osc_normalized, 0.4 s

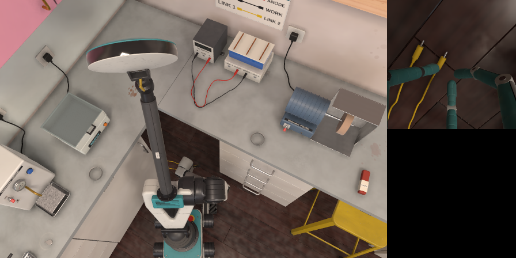R 451 -17 70, -1 0 -100, -95 31 1, 21, tips 0 -29 199, 9 6 200, -10 6 200. Base. Camera -95 -224 2282, 38 8 -92, 0 -100 -8

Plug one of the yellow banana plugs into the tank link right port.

[0.056, 0.006, -0.179, 0.000, 0.000, 0.000, 0.75, 0.000, 0.000, 0.000, 0.000, 0.000, 0.000, 0.000, 0.000, 0.000, 0.000, 0.000, 0.000]
